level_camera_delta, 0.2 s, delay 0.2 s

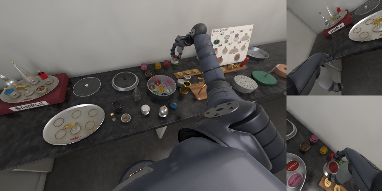R 225 416 670, 1 100 0, -38 0 92, 40, tips 15 18 124, 24 73 125, 6 72 125, -10 43 56, -22 42 51. L -546 490 -63, 0 100 1, 62 1 -78, 75, tips 15 -2 124, 24 -91 125, 7 -91 125, -10 -40 66, -21 -39 59. Base. Head -34 52. Camera 604, 0 79 62, 100 0 0

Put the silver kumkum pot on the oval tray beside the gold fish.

R397500490500489501485t501512498i499493499m500495498r500500500l501499501 L494500489499498500499t500500500i500500500m500500500r500500500l499500500 B500500500
